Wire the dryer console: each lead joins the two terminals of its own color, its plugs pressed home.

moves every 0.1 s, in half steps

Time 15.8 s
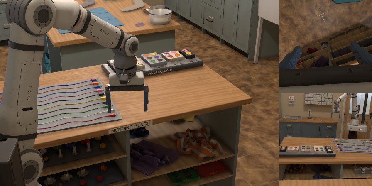C527 R486685570501600501400501496110e432582508

hold
B501500498
B503500492
B506500482
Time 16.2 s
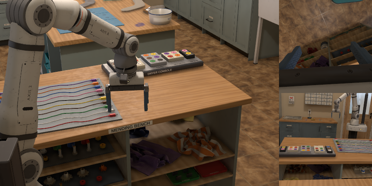C527 R486685571501600501400501497110e432582509

B508500470
R502500499 B511500458
B514499447
B517499437
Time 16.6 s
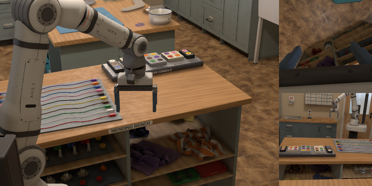C527 R495685569501600501400501505110e434582512

B519498427
R502500499 B521498417
B524496410
B526496404
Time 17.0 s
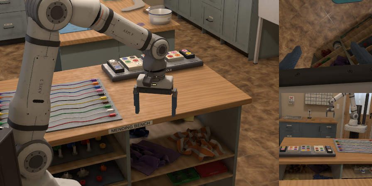C527 R511685563501600501403501523110e441582517

B526496400
B527494397
B529491398
R507504501 B528492399
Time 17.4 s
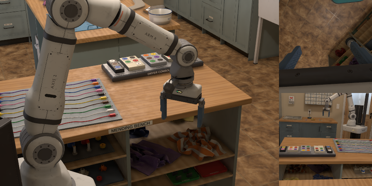C527 R532685547501600500412500548110e452582521

B526493404
B529488414
B530485420
R510506501 B526489423
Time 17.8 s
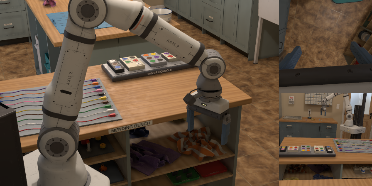C527 R548686525500600500429500570110e463582522

B525487425
B526482437
R515510498 B522484438
B519486440
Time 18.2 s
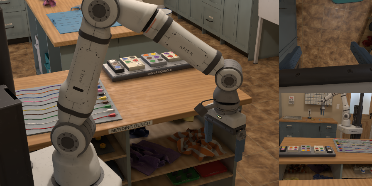C527 R555685508501600500445500584110e473583522

B518481451
B515480457
B510482461
B508479470
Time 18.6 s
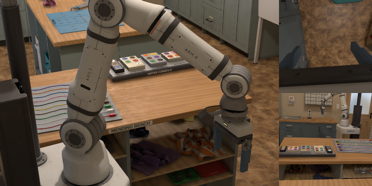C527 R558684496501600500458501591110e480583522

R501498502 B506477481
B503478488
B500477494
B500477496
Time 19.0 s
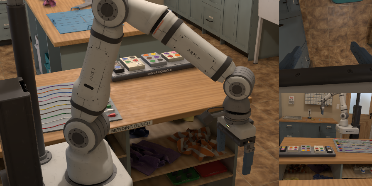C527 R560685493501600500460501592110e482582521

B504477496
R503502501 B510477496
B516478502
B523478508
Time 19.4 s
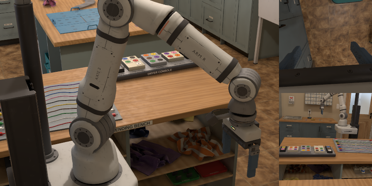C527 R564685491501600500464501593110e486582522

B528479510
B533480511
B537480512
B542481512
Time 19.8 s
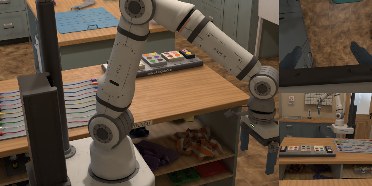C527 R578685494501600500465501594110e500582526

B545482512
B548482512
B551483511
B553484511
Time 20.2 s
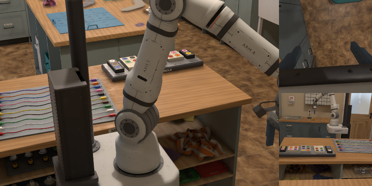C527 R597685500501600500467501594110e519582532

B553484511
B553485511
R498500501 B553485511
B552486510
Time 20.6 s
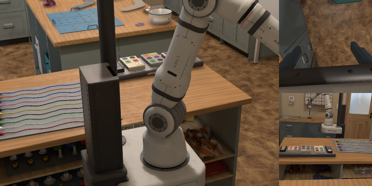C527 R618685505501600500468501595110e541582539

B550486511
B547487511
B543487512
B539487512
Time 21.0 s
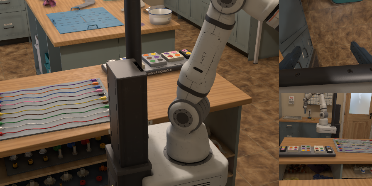C527 R637685510501600500470501595110e560582545

B535487512
B530488513
B525488514
B519487515
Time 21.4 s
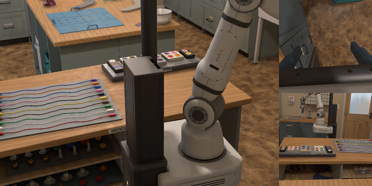C527 R648685512501600500471501596110e573582549

B513487516
B507487516
B503487518
B502488518
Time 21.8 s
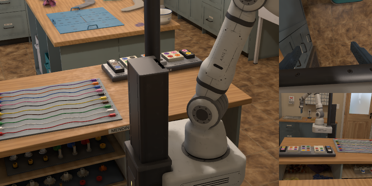C527 R651685515501600500469501595110e576582550

B504488521
B505488529
R503500501 B506488539
B508489548
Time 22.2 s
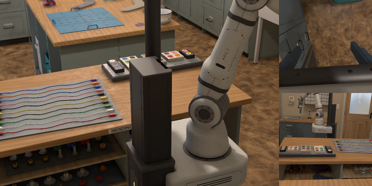C527 R654685521501600500465501594110e578582552

R501500502 B510489558
B511489569
R501500502 B512490580
B513491590
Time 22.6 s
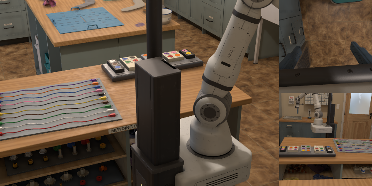C527 R662685536501600500455501589110e583582558

B514492598
R499500503 B514492606
R498500501500498500500 B516494614
B518495620
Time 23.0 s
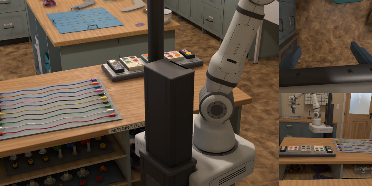C527 R670685561501600500439500579110e587582568

B518495626
B516495630
B518499630
B519502630
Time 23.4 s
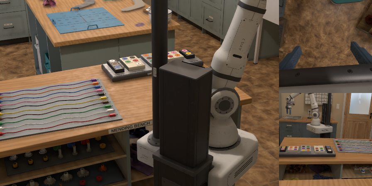C527 R673685597501600500421501562110e591582583

R499500510 B516499631
B518503629
B522509616
B519504608
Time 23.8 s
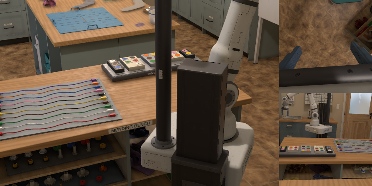C527 R662685640501600499406501535110e590582599

R506500487 B518504609
B521511595
B519509587
B516505584
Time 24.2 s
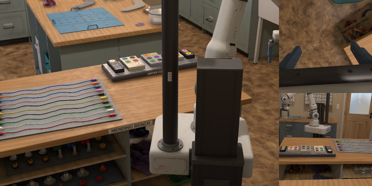C527 R645685673501600500400501507110e585582614

R515498482 B519511575
B518513565
B513507558
B511510558
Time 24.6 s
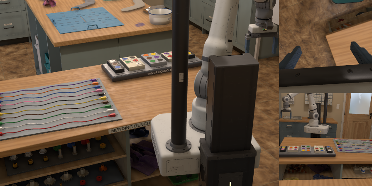C527 R626685695500600501401500486110e578582627

R502500499 B510514549
B508513550
B506513552
B507516542
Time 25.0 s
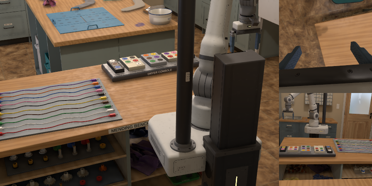C527 R610685708500600501404500472110e572582635

B505516536
R502500499500502500500 B503516533
B502517525
B501518519
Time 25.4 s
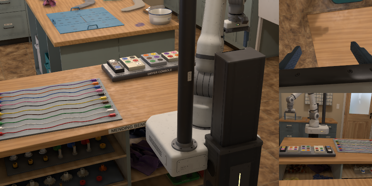C527 R600685715500600501406501466110e568582639

B500518513
R503500498
hold
hold
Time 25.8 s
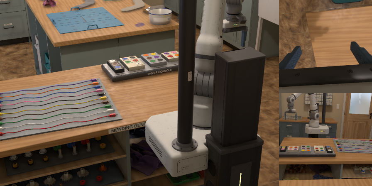C527 R599685715500600501406501465110e567582639

hold
R488502500500498500460 B500500500
R472504500497494499460
R447510500494490497460
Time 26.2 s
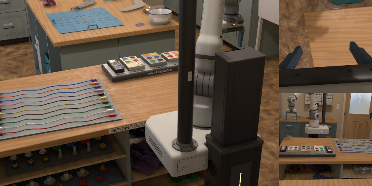C527 R595686715501600499408501462101e567582639

R427514500491484496460
R406518501491480496460
R392520500490476494460
R385522501486472492460
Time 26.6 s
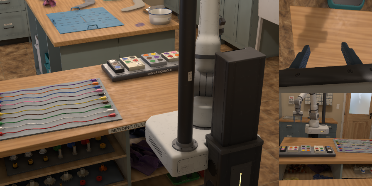C527 R573690715506599492415501447065e561582641

R384522502486470492460
R382522503485468490465
R382522503485466490500
R381522501487464489500
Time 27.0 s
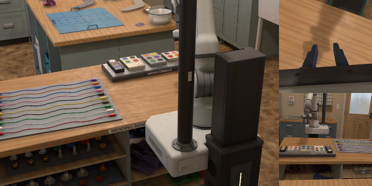C527 R547695716518597484431501428029e552585648

R381522501488464486500
R380522504488466486500
R378524505489466485500
R380524504491466484500
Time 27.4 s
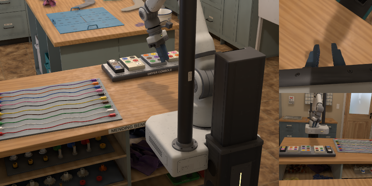C527 R521700716534593483453501412026e537591657

R379522502491466484500
R379522502493466483500
R380524504493464483500
R379524502496466484500
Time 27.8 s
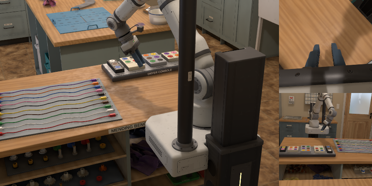C527 R494705717550586489477500403026e517601663

R382522503497466483500
R388522502498468485500
R393522501499472487500
R402518501499476487500
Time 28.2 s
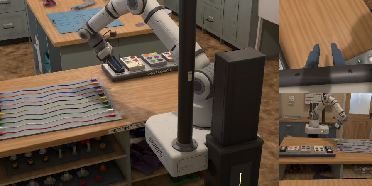C527 R470709717561579500500500400026e498616665

R407518502500478488500
R411518502501478490500
R414516503501480490500
R413516501501480490500
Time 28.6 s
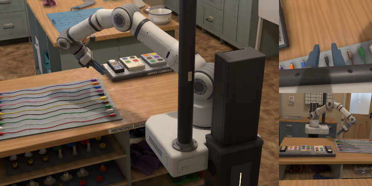C527 R450713718567574511516500401026e484632664

R415518500501480490500
R422516501504482491500
R435514503502484492500
R454508501501490495500
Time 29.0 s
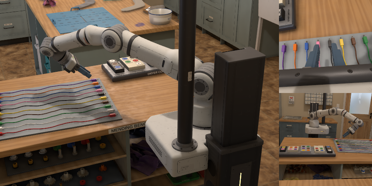C527 R434716718570569520528500404026e473652661

R472506500501494497500
R487502501502496499500
R497500502
hold
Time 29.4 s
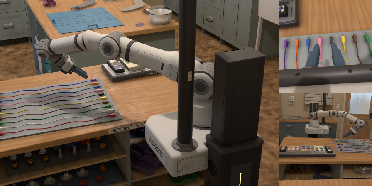C527 R431717718570568522530500405026e470659661

hold
hold
R502512508
R507524517498500501500
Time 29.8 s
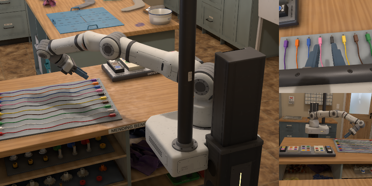C527 R432719719570568522530500405026e470660661

R509538525
R509542527499502503500
R507540524
R505528518
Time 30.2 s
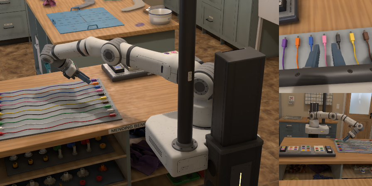C527 R433727724569569521529500404026e471668664

R505514509
R501504502
hold
hold
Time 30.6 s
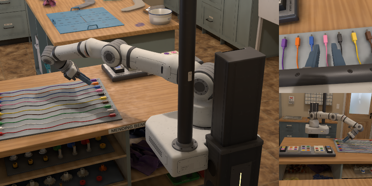C527 R434728725569569521530500404026e471670665

R508508502501500497500
R519518505502500492500
R531532510504498486500
R539542512506498483500
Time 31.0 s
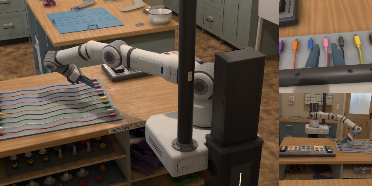C527 R439733726574564523530500405026e472671666

R538542510505500485500
R530536508503500489500
R517524506
R508514502
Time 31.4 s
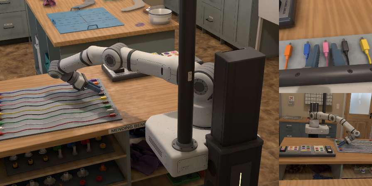C527 R444740728578558525530500405026e472674667

R504506500
hold
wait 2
R500500500500500500474
hold
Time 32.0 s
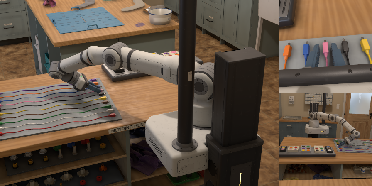C527 R444741728578558525530500405026e472674667

hold
hold
hold
hold
R500496500
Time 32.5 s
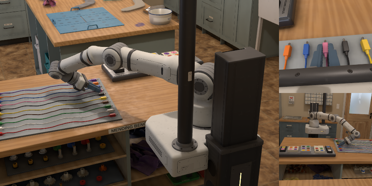C527 R444741728578558525530500405011e472674667

R500488500
R506470499499502505500
R516450500497508511500
R532430505497514515500
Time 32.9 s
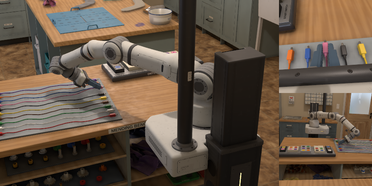C527 R446734728576561522528500404011e474665668

R548416507495520519500
R562410508493524525500
R577414509495526528500
R590428509497526527500
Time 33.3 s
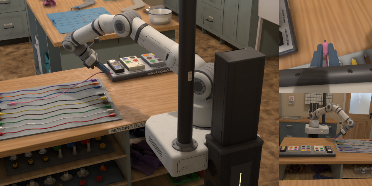C527 R459716730566574508512500401011e486637671

R603448508498522524500
R616468510497520520500
R625480509498518517500
R629488509500516516500
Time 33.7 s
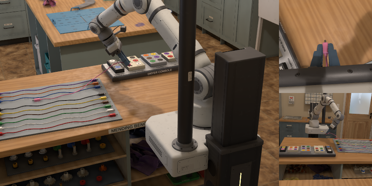C527 R484708732554584497496499400011e506615672

R631490508502514515500
R632490510502514515500
R631490508502516515500
R631490508503516517500
